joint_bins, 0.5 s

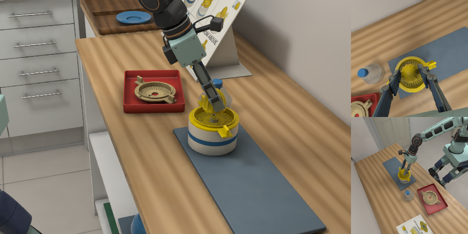R joints -60 37 -65 106 -122 -39 -42, 611 115 1000, 46 6 -88, 16 -99 1, 52. Torso joints 335. Camera 529 -868 1526, -1 86 -51, 100 2 2

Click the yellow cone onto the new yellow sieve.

135 131 138 132 138 136 119 78 128
